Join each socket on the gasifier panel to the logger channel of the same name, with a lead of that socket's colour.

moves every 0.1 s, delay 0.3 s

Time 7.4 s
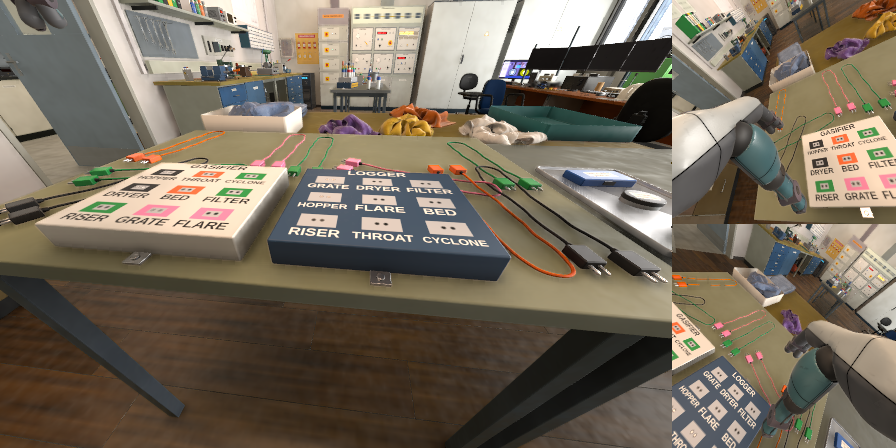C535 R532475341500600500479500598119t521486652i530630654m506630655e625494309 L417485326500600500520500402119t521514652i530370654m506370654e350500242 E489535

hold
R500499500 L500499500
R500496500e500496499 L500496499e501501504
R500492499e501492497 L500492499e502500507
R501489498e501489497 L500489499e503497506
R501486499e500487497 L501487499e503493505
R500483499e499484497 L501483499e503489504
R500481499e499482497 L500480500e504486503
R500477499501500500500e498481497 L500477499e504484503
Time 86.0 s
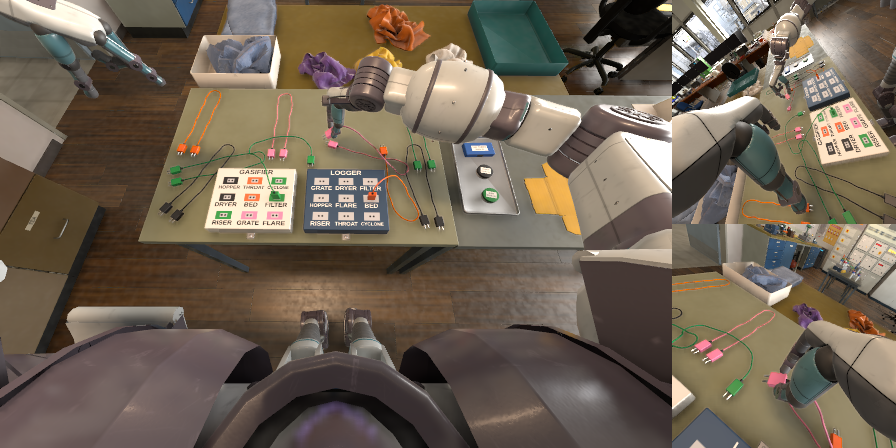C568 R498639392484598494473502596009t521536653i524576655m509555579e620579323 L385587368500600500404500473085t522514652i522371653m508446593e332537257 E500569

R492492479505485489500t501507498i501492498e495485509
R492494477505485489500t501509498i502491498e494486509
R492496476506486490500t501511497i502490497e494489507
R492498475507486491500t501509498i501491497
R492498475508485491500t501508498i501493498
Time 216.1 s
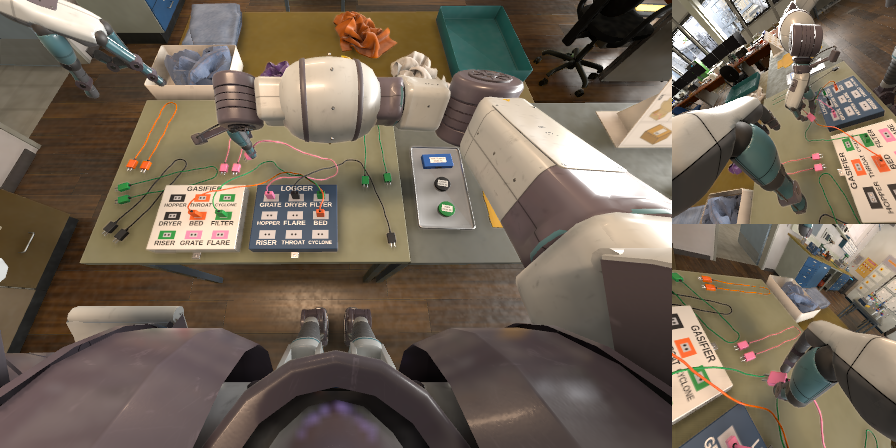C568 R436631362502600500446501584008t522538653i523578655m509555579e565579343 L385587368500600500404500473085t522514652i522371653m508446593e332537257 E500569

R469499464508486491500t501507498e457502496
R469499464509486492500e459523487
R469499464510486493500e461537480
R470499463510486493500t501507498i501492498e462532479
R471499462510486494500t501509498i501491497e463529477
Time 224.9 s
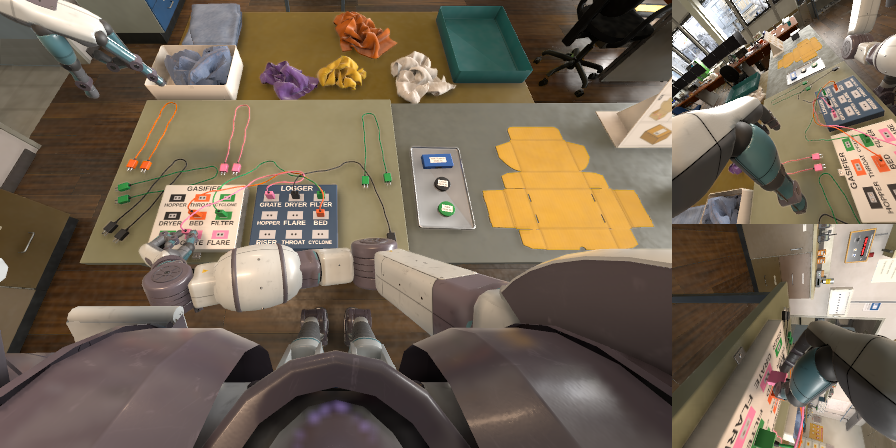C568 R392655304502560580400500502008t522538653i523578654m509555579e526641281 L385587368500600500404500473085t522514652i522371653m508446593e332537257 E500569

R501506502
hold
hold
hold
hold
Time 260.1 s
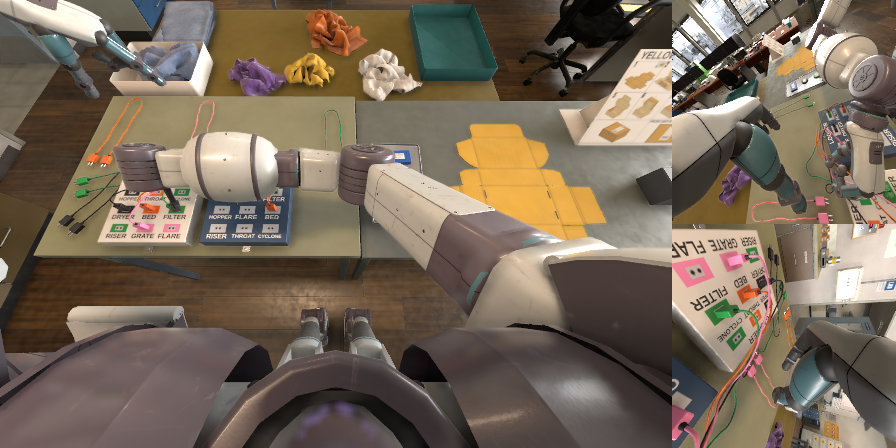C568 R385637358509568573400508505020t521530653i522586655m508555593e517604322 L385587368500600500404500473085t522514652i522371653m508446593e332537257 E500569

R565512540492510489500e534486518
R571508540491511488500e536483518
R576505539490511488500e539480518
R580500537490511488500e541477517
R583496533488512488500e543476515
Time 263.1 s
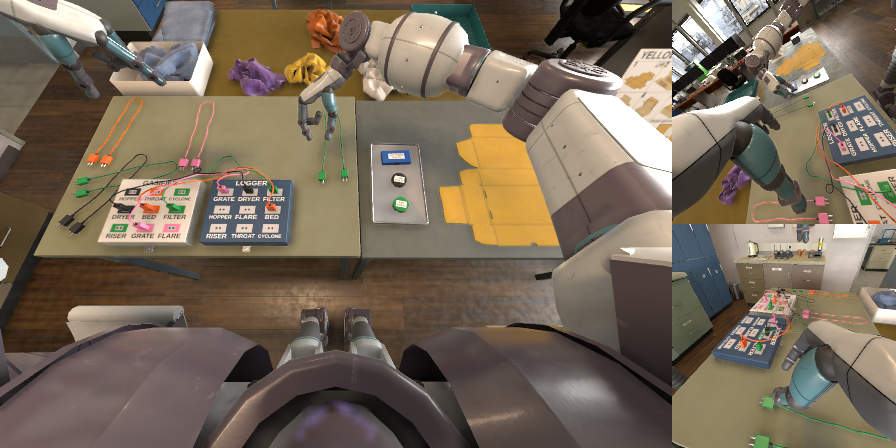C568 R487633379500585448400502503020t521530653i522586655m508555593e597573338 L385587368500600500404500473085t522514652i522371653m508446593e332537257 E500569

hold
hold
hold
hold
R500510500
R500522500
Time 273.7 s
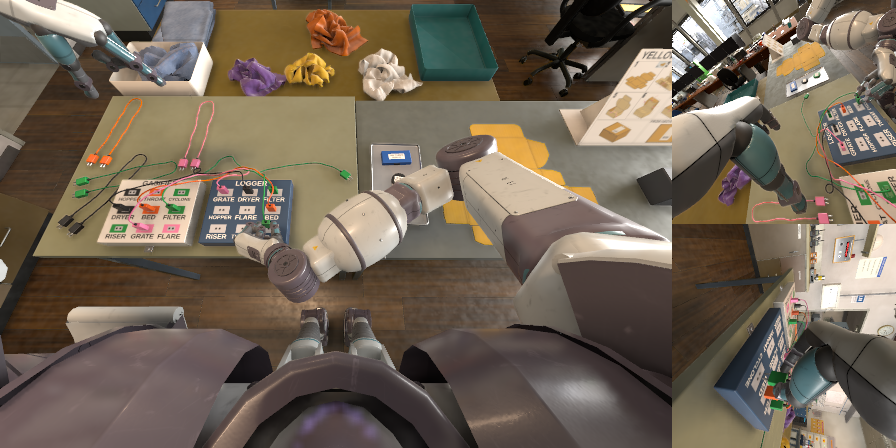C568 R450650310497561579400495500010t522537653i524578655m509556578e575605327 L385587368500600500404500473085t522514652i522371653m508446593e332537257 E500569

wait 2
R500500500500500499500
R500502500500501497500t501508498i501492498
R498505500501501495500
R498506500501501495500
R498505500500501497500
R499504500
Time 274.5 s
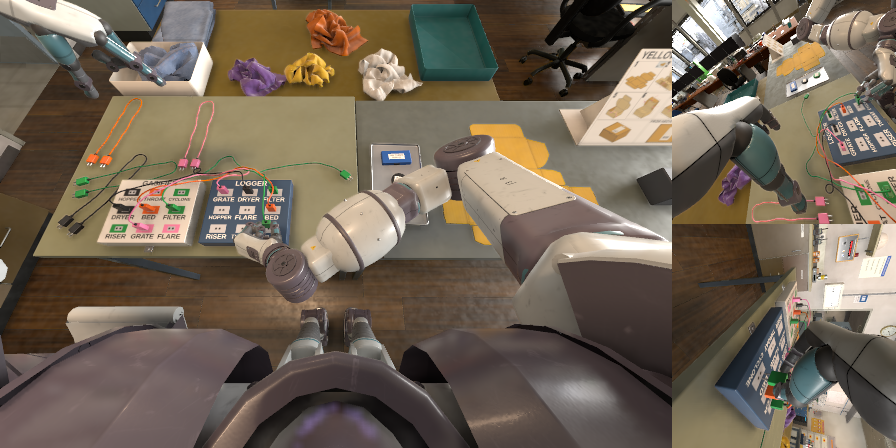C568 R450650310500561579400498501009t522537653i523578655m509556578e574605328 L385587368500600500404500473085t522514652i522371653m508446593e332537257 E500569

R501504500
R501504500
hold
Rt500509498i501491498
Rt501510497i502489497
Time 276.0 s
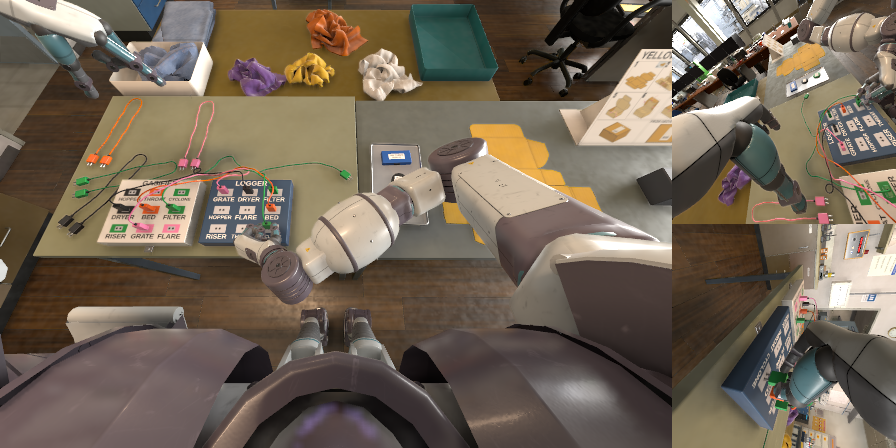C568 R450653310503561579400502502009t522538653i524578655m509556578e571607327 L385587368500600500404500473085t522514652i522371653m508446593e332537257 E500569

R501506502500501501500e501500499
R501506502500501501500e502502497
R501507501500501501500e503503497
R501508502500501502500e503504497
R501507503500501501500
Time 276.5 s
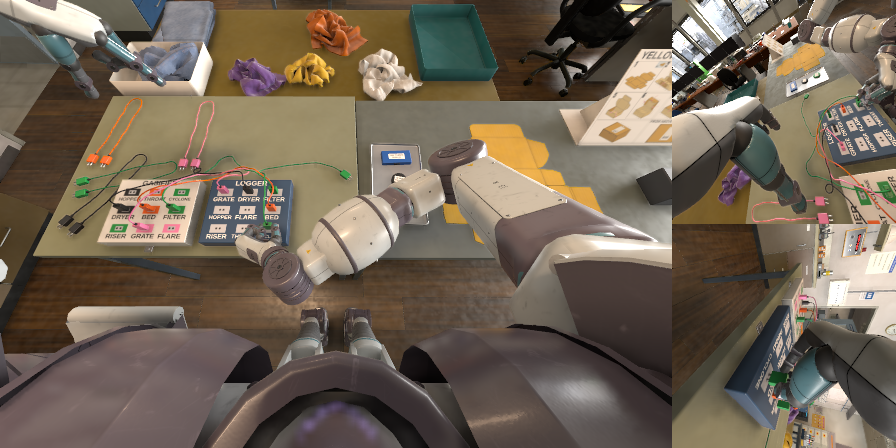C568 R450655310503561579400500503008t521538653i523577655m509556578e571607326 L385587368500600500404500473085t522514652i522371653m508446593e332537257 E500569

R502507503
Rt506516496
hold
hold
hold
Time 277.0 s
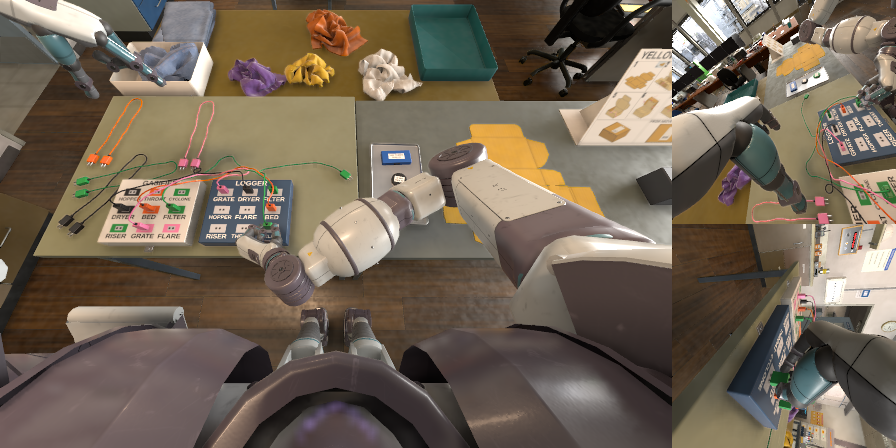C568 R450656310502561580400498505008t519539652i523578655m509556578e572609326 L385587368500600500404500473085t522514652i522371653m508446593e332537257 E500569

R501504502t505510498i502488497
R501502502t501502499i500497499
R500501501t499500500i500501500
R500498501t500499500
R500491503498498500500t500499500
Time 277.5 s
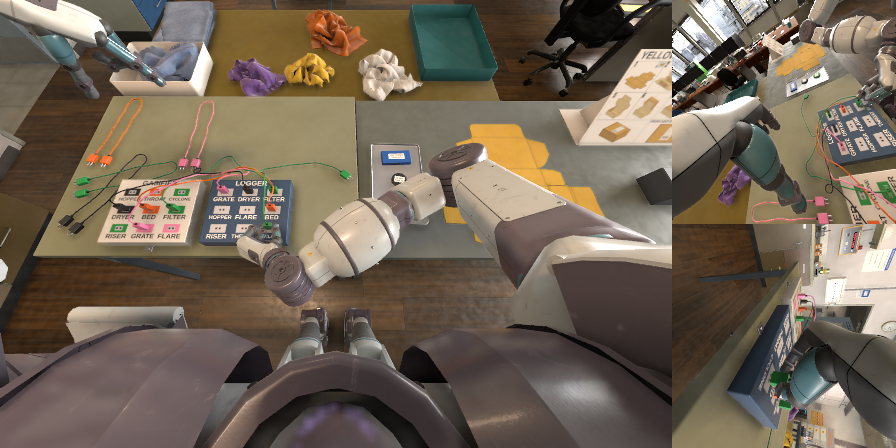C568 R450656310502561579400498505008t519539652i523578655m509556578e572609325 L385587368500600500404500473085t522514652i522371653m508446593e332537257 E500569

R499484505497496499500t500499500i500500499
R499483506497496498500t500497500i500502500e503481513
R500488504497497498500i499503500m500500502e503484511
R500493503t501498500m500499507
R500498501499499500500t502499501i500501500m500500507
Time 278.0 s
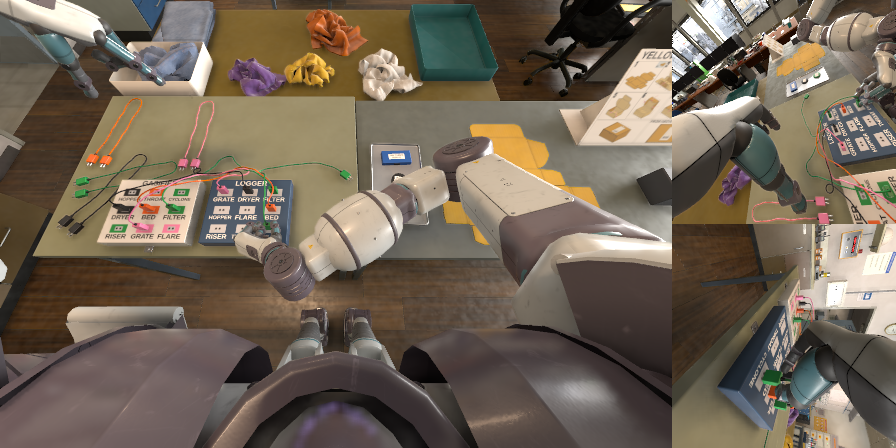C568 R450651311500563578400499501011t519537653i523580654m509556578e573606327 L385587368500600500404500473085t522514652i522371653m508446593e332537257 E500569

R500500500m500497506
Rt501499500m500498505
Rt501501500i500499500m500500507
R500501500501500500500t500505500i500496500
R499501499t500505500i500495500
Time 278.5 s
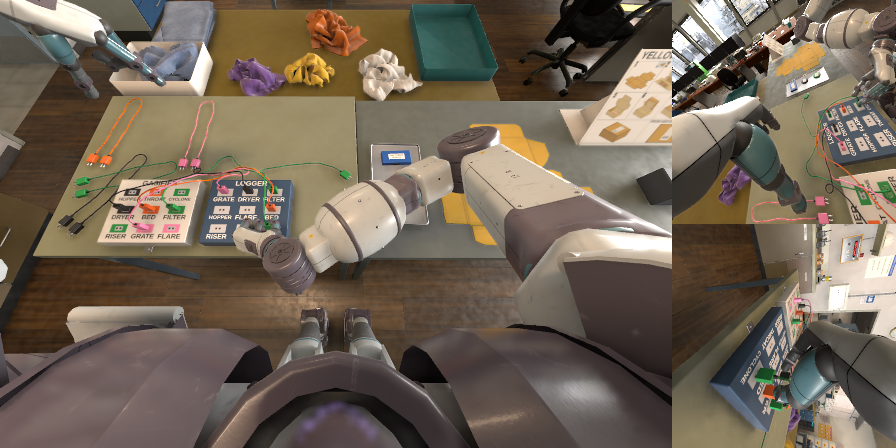C568 R450649312499565576400500499014t521534653i523583655m509553587e574602330 L385587368500600500404500473085t522514652i522371653m508446593e332537257 E500569

Rt500505500i500495500
Rt501504500i501495500
R500501500t500504500i500495500
Rt500504500i501494500
R501501500t500504500i501494500
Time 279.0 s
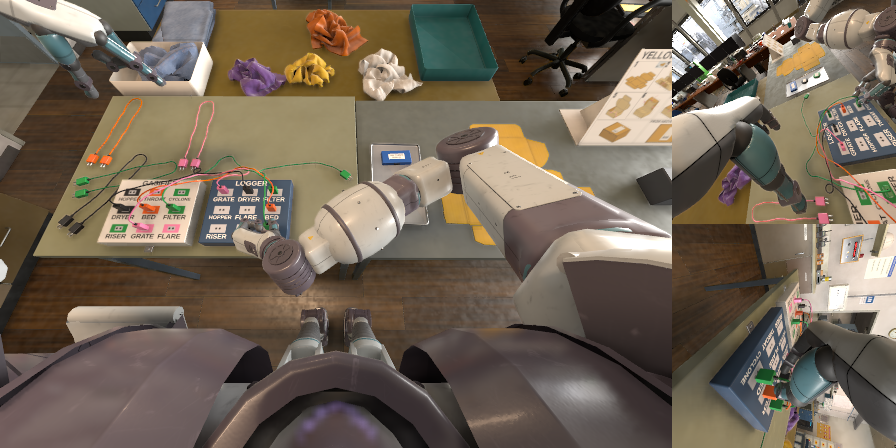C568 R450649312499564577400500499007t521539653i523578655m509554593e574602330 L385587368500600500404500473085t522514652i522371653m508446593e332537257 E500569

R501501500t500504500i501494500
R500503500t500504500i501494500
R501505500t500504500i501495500
R502507500t500505500i500499500
R503509501t501505500
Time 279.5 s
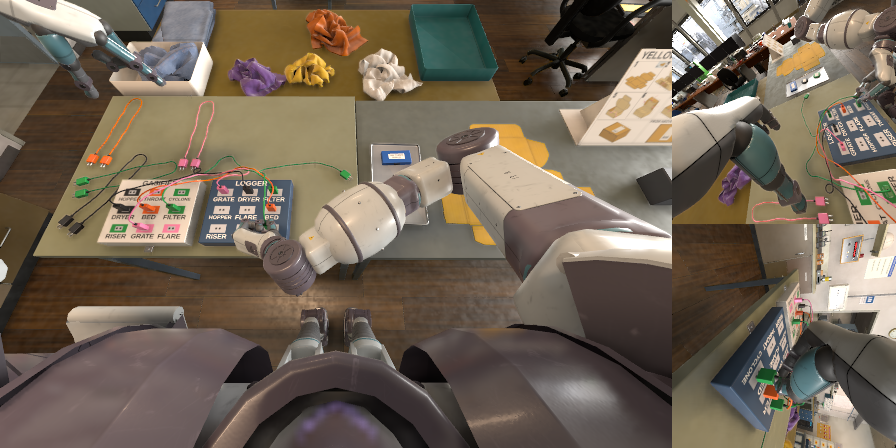C568 R450649312499564577400500499000t522545653i525570655m509554593e574602330 L385587368500600500404500473085t522514652i522371653m508446593e332537257 E500569

R503511501t502505499i501491498
R504513502t502510497i502486496m500500497
R503512502t503514496i503482494m500499496e503502499
R504512503m500500496e503501500
R504513503m500500496e503501499
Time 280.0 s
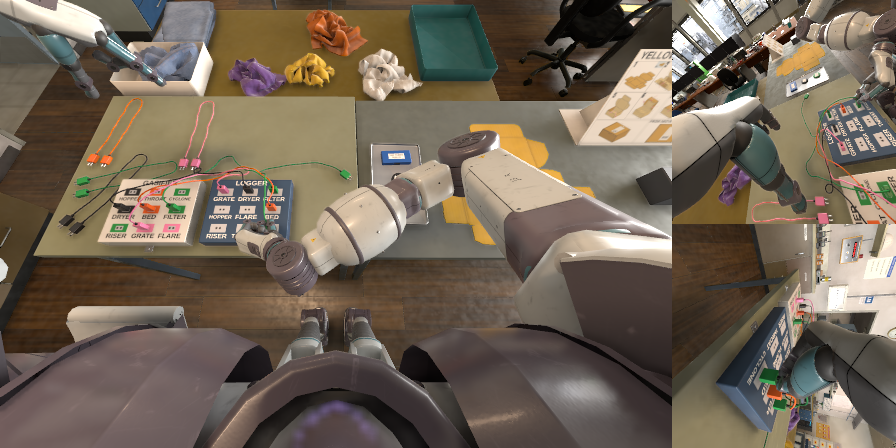C568 R450652312499564577400500499000t519547654i524569656m509554593e575603329 L385587368500600500404500473085t522514652i522371653m508446593e332537257 E500569

Rm500500496e502501498
Rm500500496
R503513503499501498500
Rm500500496
hold
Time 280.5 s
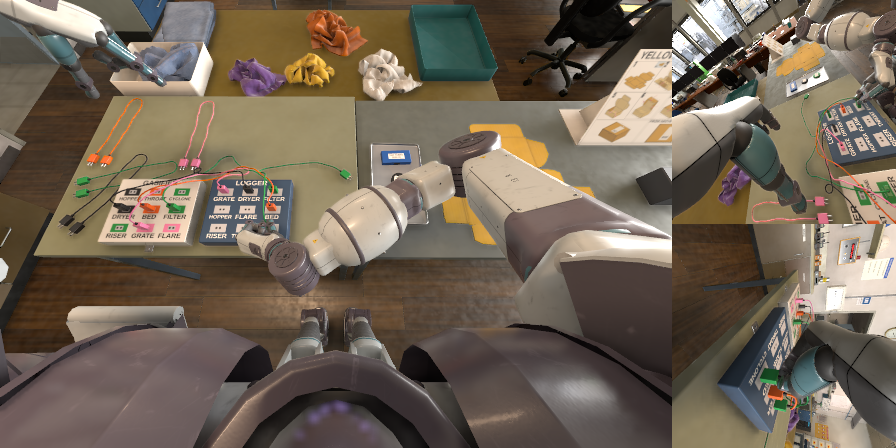C568 R450652312498563577400498498000t519550653i524570656m509554585e576603329 L385587368500600500404500473085t522514652i522371653m508446593e332537258 E500569

Rm500500497
Rm500501498
hold
hold
hold
hold
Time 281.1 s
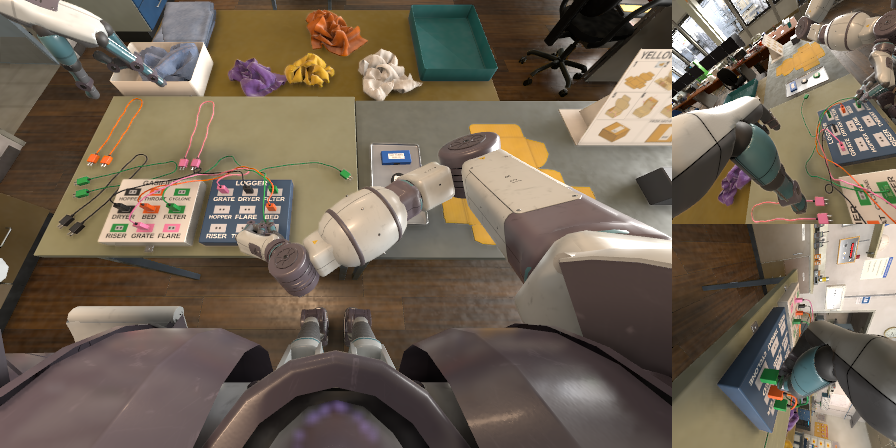C568 R450652312498563578400498499000t519550653i524570656m509554580e576604329 L385587368500600500404500473085t522514652i522371653m508446593e332537257 E500569

R503509503499500498500t504509497i503484495 L508502502498498500500t500497501i500511502
R502506502500500499500t503498499i501497498m500500505 L518506503497496499500t500493501i500514502
R501503501t502485500i498513500m500498509 L531510504496496499500t500491501i500514501
R500499500500500500500t502482500i498519499m500499510 L541512503495495498500t500490500i500511500
R499490501498501500500t501484500i498516498m500500508e497494505 L547513502495494498500t500490500i500510500
R499480504496501500500t500492500i499509498m500501504e497488509 L548514501495494498500t500490500i500511500
R502468509494501500500t500498500i500501500m500501502e503480512 L548515502495494498500t500490500i500511500
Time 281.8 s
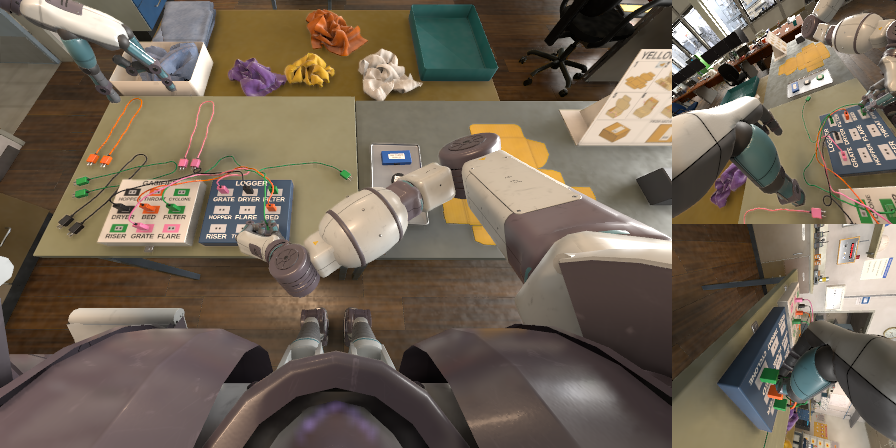C568 R451652311498563578400498499000t520545653i524572656m509554585e576604328 L393590368501600496405500469071t522507653i522385654m508446593e333538260 E500569

R508461515494502499500i500499501e511474513 L549516502495495498500t500489500i500511500
R521462522493502499500e526468511 L549515502495495497500t500489500i500510500
R533471526493502500500i500498500e544466506 L549516502495494497500t499489500i500510500
R540480529493502500500e554466500 L550517502495494497500t500489500i500505500e511506524
R542483531494502500500e557464495 L550514502496494497500t500490500i500504500e512505525
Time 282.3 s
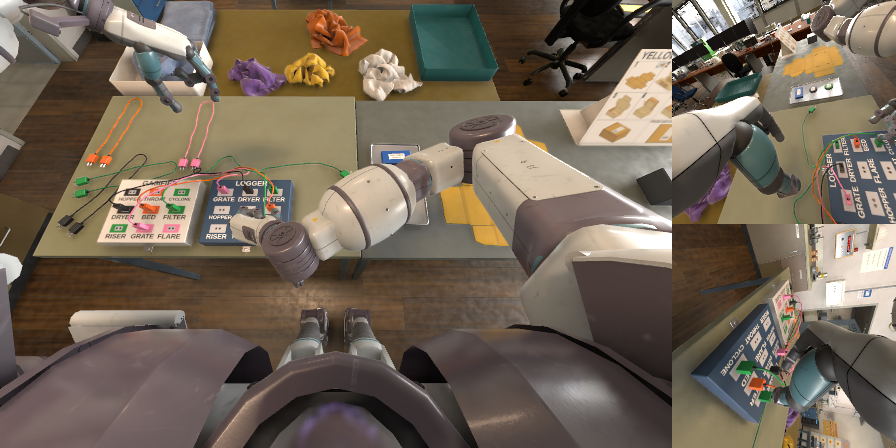C568 R452639315499568573400498501020t521530653i522587655m509554592e578596333 L419597369505599486409499459046t522491653i522402654m508446593e337541271 E500569

R543484530494502500500e558463490 L548515501496494497500t500490500i500504500e513506525
R543485527493502500500e557464485 L547517501496495497500t500498500i500505500
R543485524493502500500e555463481 L547515502496495497500t501486497i502518496m500500497
R544485522493502500500e553463477 L548516501496494497500t500499500i500501500m501500500
R546485521493502500500e551463473 L549516501496494497500t500499500i500499500m500500501
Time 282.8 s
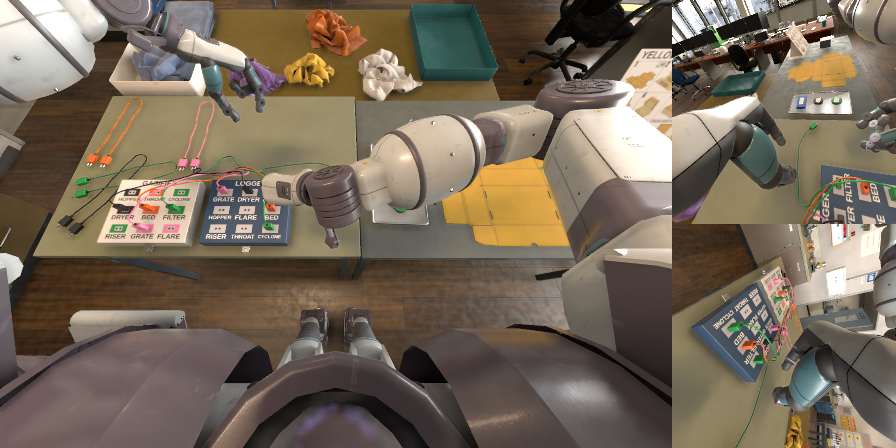C568 R475626332502577564400498505019t521531653i522586655m509555593e605577332 L449606369512596477414499449023t521473653i522413655m508446593e342545285 E500569

R547485520493503501500e549464469 L549516501496494496500i499492502
R547485518493503501500e546465465 L548515501496494496500t500501501
R547486515493502500500e542466462 L547515501496494496500
R548485513493502500500e539468460 L548515502496494496500
R549486511493502500500e536471458 L548517501496494497500
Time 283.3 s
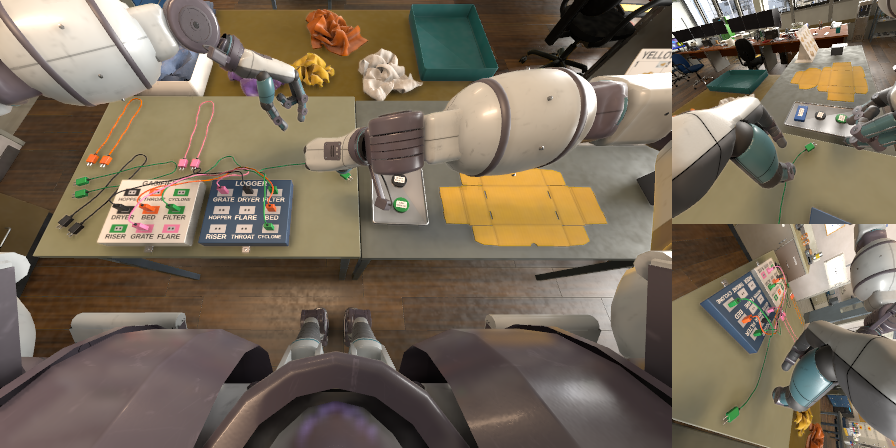C568 R500617343503584553400498509019t521531653i522586655m509555593e635557319 L475614370521593470420499440018t521469653i523416654m508446593e352549300 E500569

R549486510493502500500e532474456 L547518501496494497500
R549484511494502500500e529476455 L546515502497494496500
R550485509493502500500 L540518501497494496500
R550487506492502500500 L531521499497494496500
R550484507493502500500 L519515501498495496500
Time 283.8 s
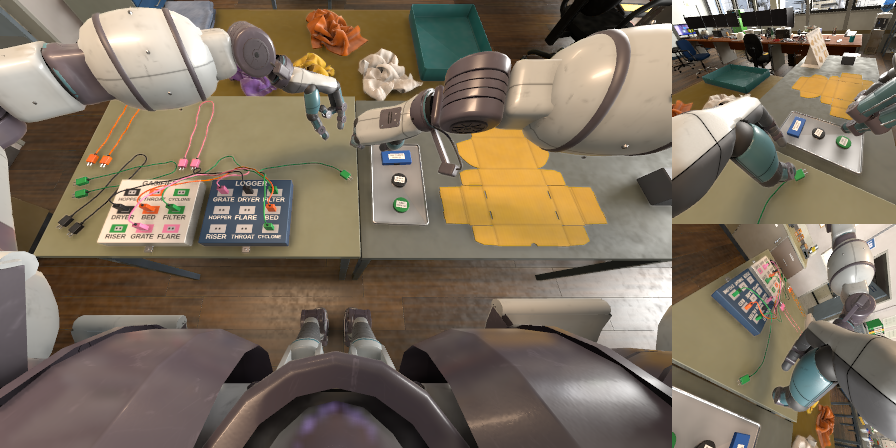C568 R524610349504590544401498512019t521531653i522586655m509555593e656540296 L499621371529589466426498433019t521470654i523415655m508446593e366555315 E500569

R550485508493502500500 L509511500498496497500
R549486508493502500500 L503507500
R549486509493502500500 L501503500
R550486510493502500500
R550486510493501500500
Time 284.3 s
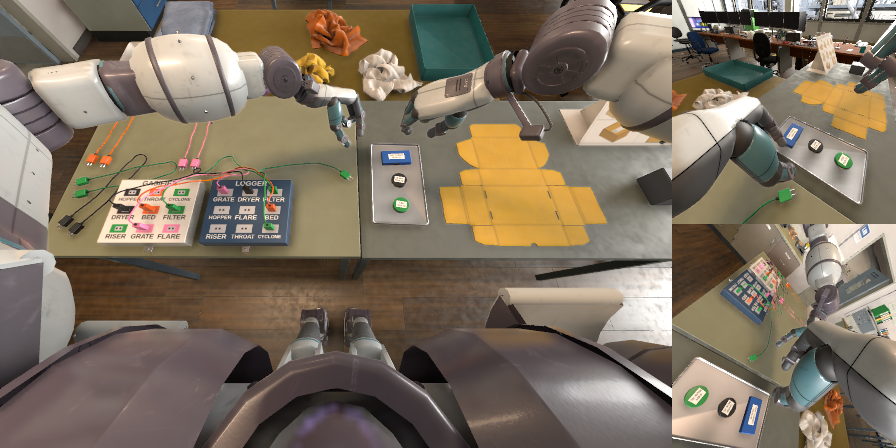C568 R554601353504595532401498516019t521531653i522586655m509555593e668534272 L515629371538585464433498426019t521470654i523415655m508446593e375562321 E500569

R550486511493501500500
R549485513493502500500
R548486515493502500500e501495495
R548486516493502500500
R549486517493502500500
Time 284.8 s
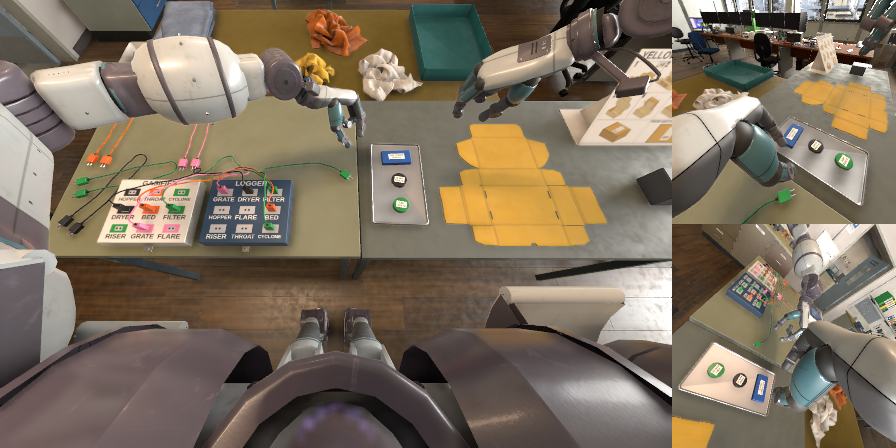C568 R581592358502598520402498519019t521531653i522586655m509555593e672534257 L515629371538585464433499426019t521470654i523415655m508446593e375563321 E500569

R548489516492502500500
R542495516493502500500
R535501514493502500500
R524506510494501499500
R512508506496501499500
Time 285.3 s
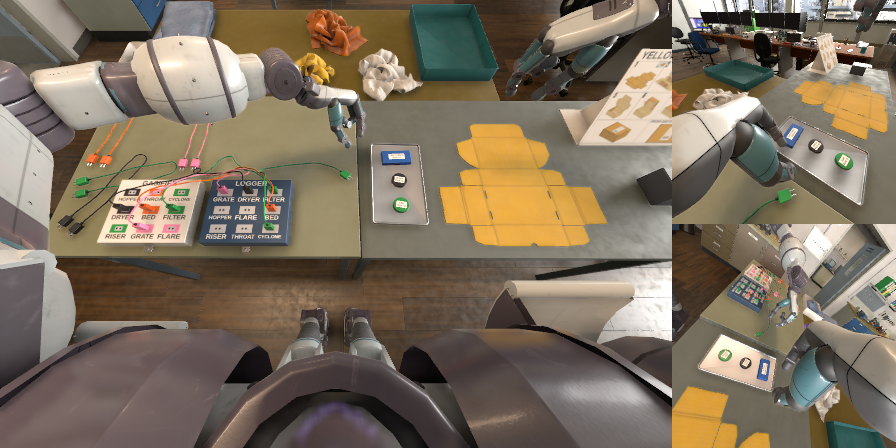C568 R604585365500600510403498523019t521531653i522586655m509555593e673533255 L515629371538585464433499426019t521470654i523415655m508446593e375563321 E500569

R504506502498501499500
R501502500
hold
hold
hold
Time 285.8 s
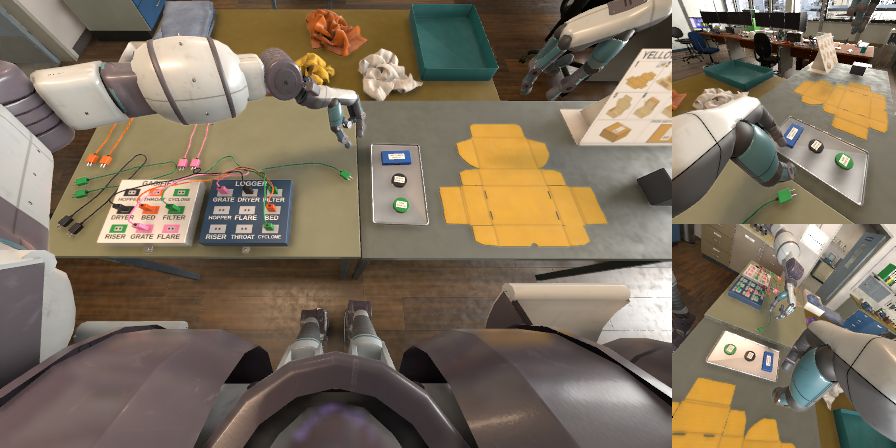C568 R616587369499600501403499525019t521531653i522586655m509555593e672533259 L515629371538585464433499426019t521470654i523415655m508446593e375563320 E500569

B500501500
B500504500
B500507500
B501509500
B501512500
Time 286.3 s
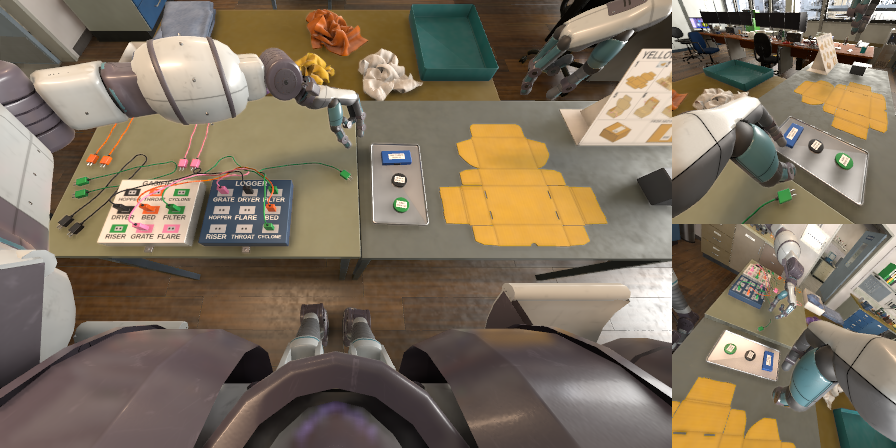C568 R616587369500600501403499525019t521531653i522586655m509555593e672533259 L515630371538585464433499426019t521470654i523415655m508446593e375563321 E500569

B501514500
B500517500
B500519501
B501522501
B501524500
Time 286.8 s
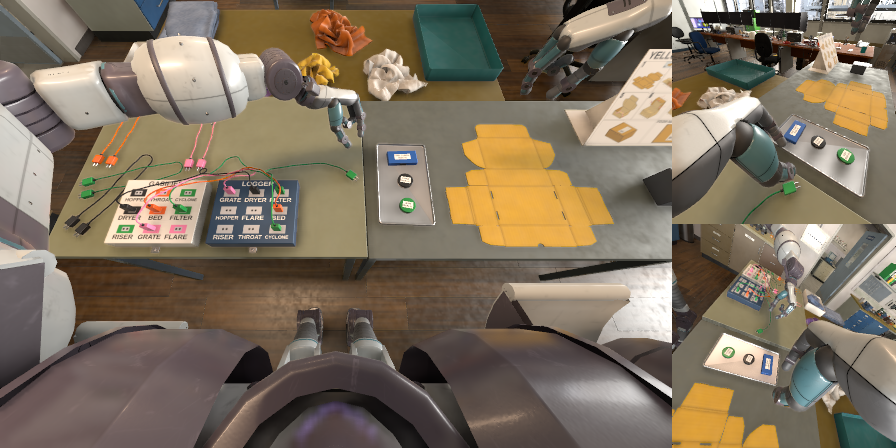C568 R616587369500600501403500525019t521531653i522586655m509555593e672533259 L515629371538585464433499426019t521470654i523415655m508446593e375563321 E500569

R499500501 B501526500
B501527500
B502529501
B502531501
B501533500
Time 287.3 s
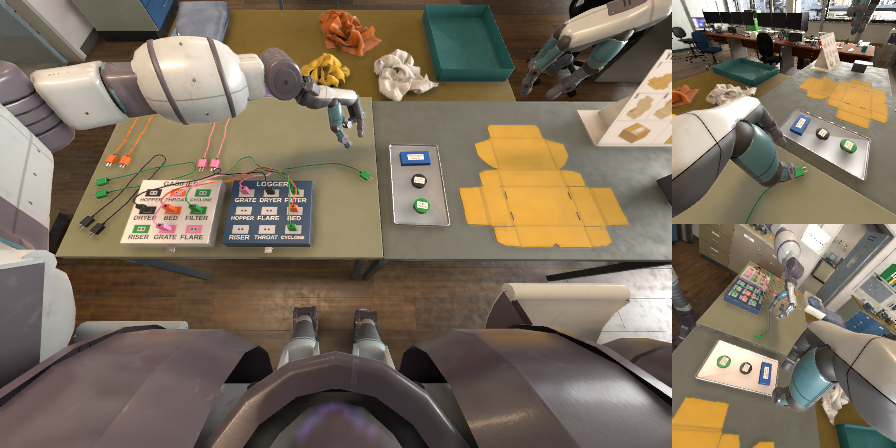C568 R616587369500600501403500525019t521531653i522586655m509555593e673533259 L515630371538585464433499426019t521470654i523415655m508446593e376563321 E500569

B501535500
B501536500
B502537501
B502538501
B502539501
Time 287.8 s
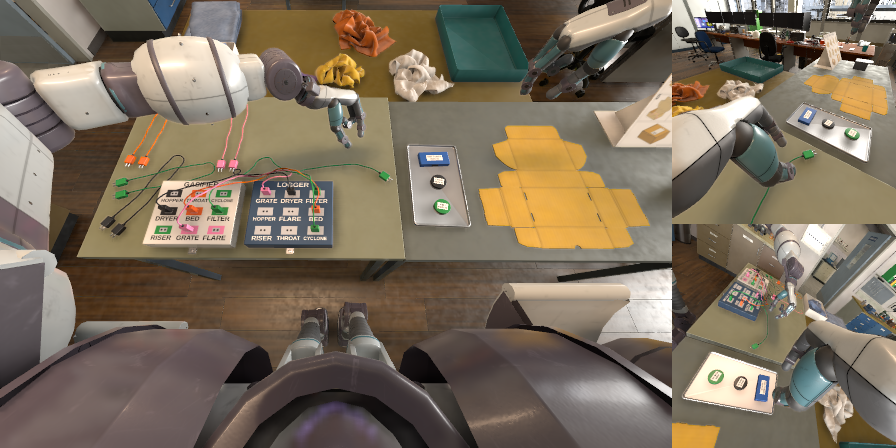C568 R616587369500600501403500525019t521531653i522586655m509555593e674533259 L515629371538585464433499426019t521470654i523415655m508446593e377563321 E500569

B501539500
B501539500
B502540500
B502540501
B502540501
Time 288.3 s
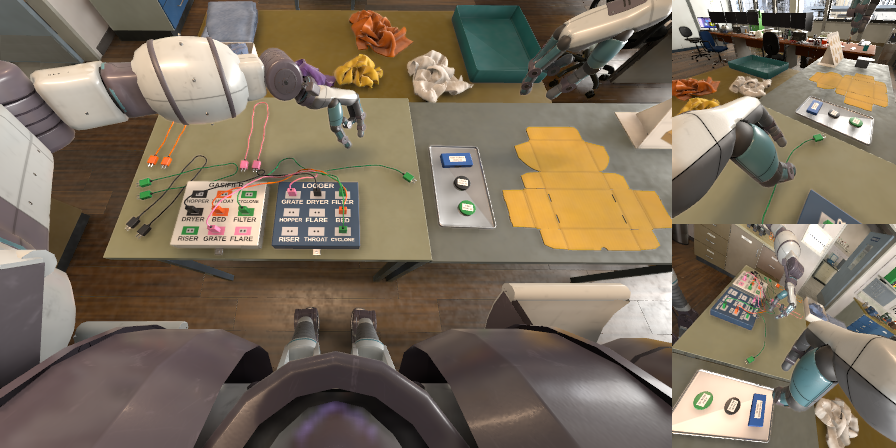C568 R616587369500600501403500525019t521531653i522586655m509555593e674533259 L515630371538585464433499426019t521470654i523415655m508446593e377563320 E500569

B502539501
B502539500
B501538500
B501537500
B501537501
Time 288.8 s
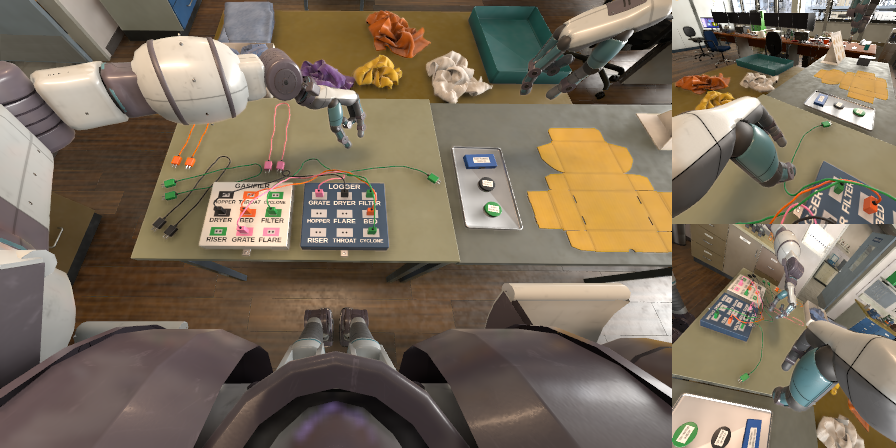C568 R616587369500600501403500525019t521531653i522586655m509555593e674533259 L515630371538585464433499426019t521470654i523415655m508446593e377563320 E500569

B502536501
B502534501
B501532500
B501531500
B501529500
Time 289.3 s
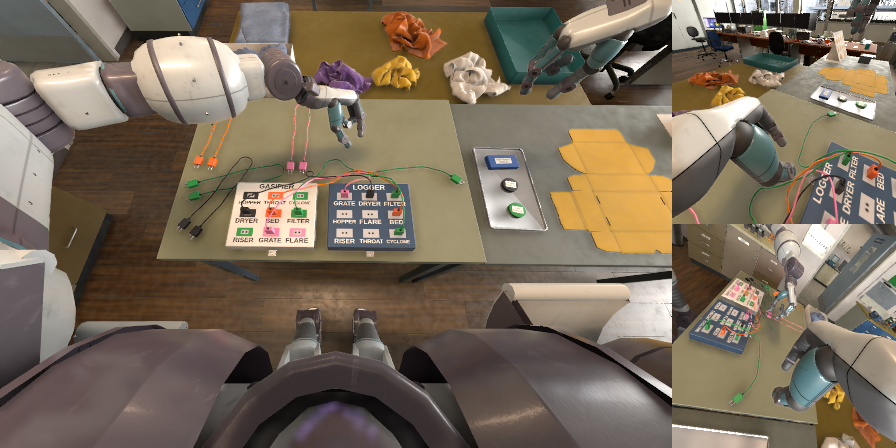C568 R616587369500600501403500525019t521531653i522586655m509555593e672533260 L515629371538585464433499426019t521470654i523415655m508446593e375563321 E500569

B501527501
B501525501
B501523500
B501521500
B501518500
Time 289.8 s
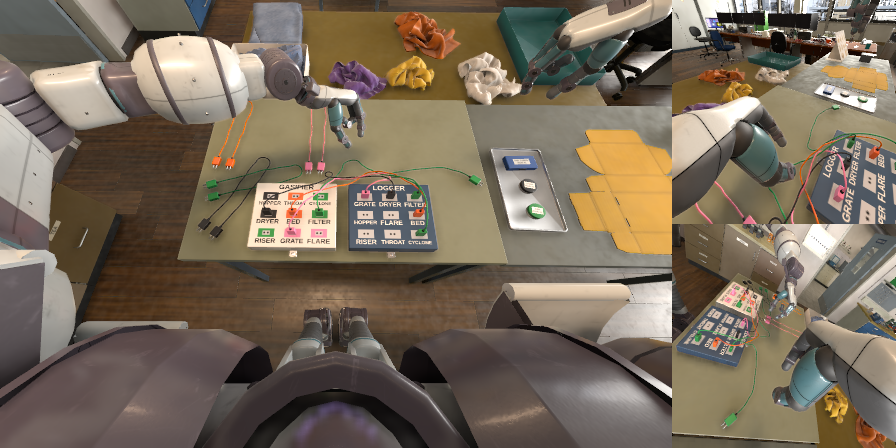C568 R616587369500600501403500525019t521531653i522586655m509555593e672533260 L515629371538585464433499426019t521470654i523415655m508446593e375563321 E500569

B501516500
B501513500
B500511500
B500508500
B500506500
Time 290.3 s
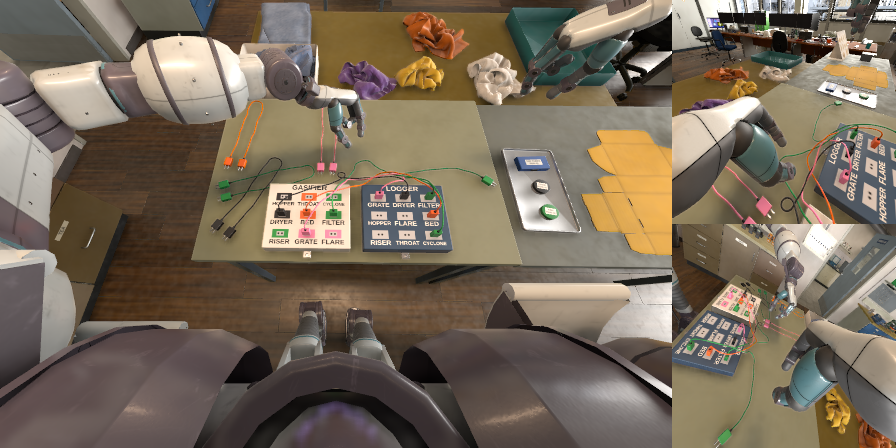C568 R616587369500600501403500525019t521531653i522586655m509555593e673533259 L515629371538585464433499426019t521470654i523415655m508446593e376563321 E500569

hold
hold
hold
R507498500 L510501500
R512494500 L521501500
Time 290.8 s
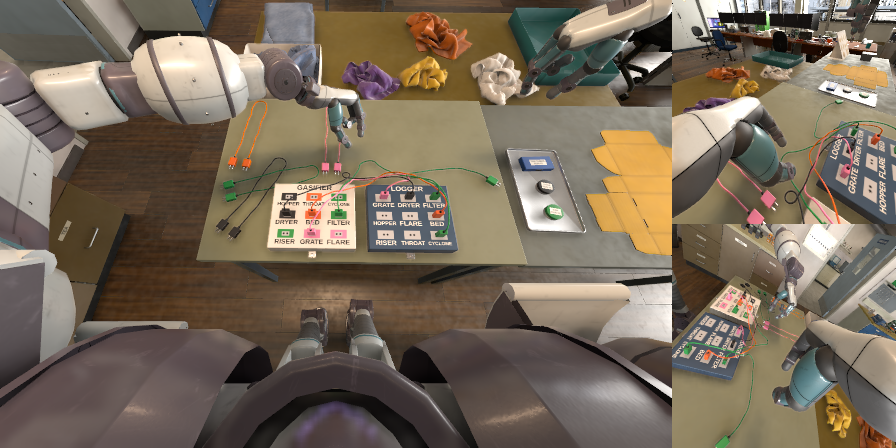C568 R616587369500600501403500525019t521531653i522586655m509555593e672533259 L515629371538585464433499426019t521470654i523415655m508446593e375563321 E500569

R518491500 L535502500
R522490500 L545502500e534504522
R524489501 L553503500e540504524
R523489501 L555503500e543506523
R522490500 L554504499e544508521
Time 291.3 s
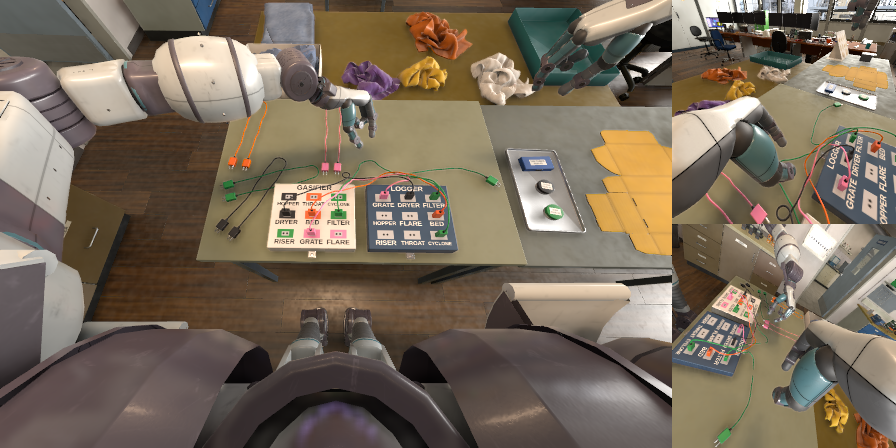C568 R622584369500600501403500525019t521531653i522586655m509555593e672533258 L526630371538585463433498426019t521470654i523415655m508446593e381565325 E500569

R519490500 L553503499e545508519
R515491500 L554502500e547507516
R512493500 L554502500e548507514
R507497500 L554502500e549507512
R503500500 L554504499e550507510
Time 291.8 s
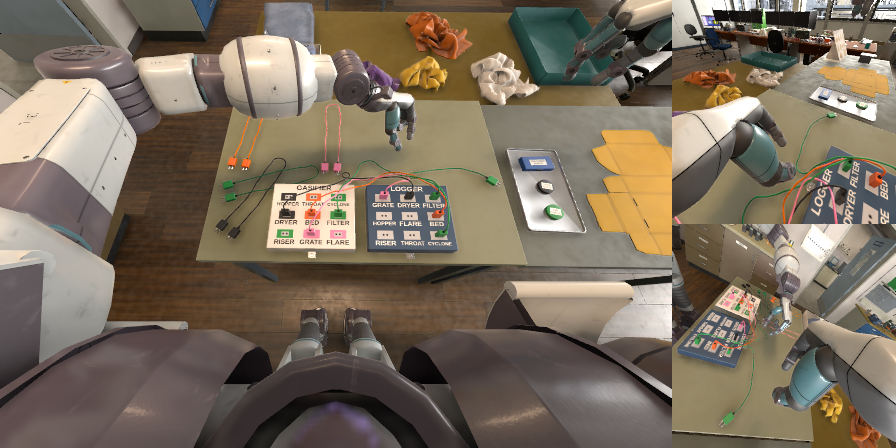C568 R633578369499600501403499525019t521531653i522586655m509555593e672532257 L555632371538585463433498426019t521470654i523415655m508446593e405568337 E500569

L555503500e551506508
L554503500e552506505
L554503499e552506503
L554502500e553504500
L554503500e554504498
